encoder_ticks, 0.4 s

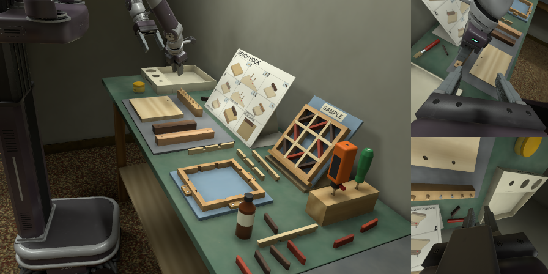R joints -29 62 33 51 -119 -22 -62, 513 144 152, 16 46 -87, -60 74 29, 23. L joints 24 25 51 99 94 42 8, 407 182 244, 37 -56 -74, -83 -56 1, 75. Torso joints 903. Base. Camera 335 -1444 637, 18 87 -45, 98 -17 6
1720,2752,2425,2632,699,1797,1340,23,2321,2328,2626,3180,3118,2521,2138,75,903,0,0,2048

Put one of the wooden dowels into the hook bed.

1697,2852,2396,2524,649,1837,1234,23,2321,2328,2626,3180,3117,2522,2138,75,903,0,0,2048
